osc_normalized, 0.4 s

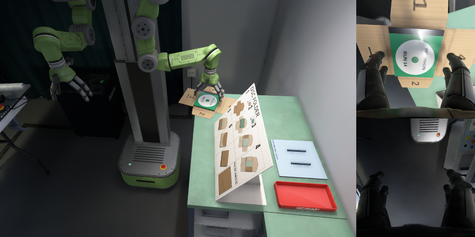R 349 -170 1073, 0 0 -100, 0 100 0, 126, tips 18 -74 147, 18 74 147, -18 74 147, -18 -74 147. L 45 420 870, -1 0 -100, 28 96 0, 126, tips 18 74 147, 18 -74 147, -18 -74 147, -18 74 146. Base. Camera 1059 400 1677, -70 -11 -70, -12 99 -4

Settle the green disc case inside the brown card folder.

[0.000, 0.000, 0.000, 0.000, 0.000, 0.000, -1.00, 0.000, 0.000, 0.000, 0.000, 0.000, 0.000, 0.000, 0.000, 0.000, 0.000, 0.000, 0.000, 0.001, 0.011, -0.002, 0.000, 0.000, 0.000, -1.00, 0.000, 0.000, 0.000, 0.000, 0.000, 0.000, 0.000, 0.000, 0.000, 0.000, 0.000, 0.000, 0.000, 0.000, 0.000]
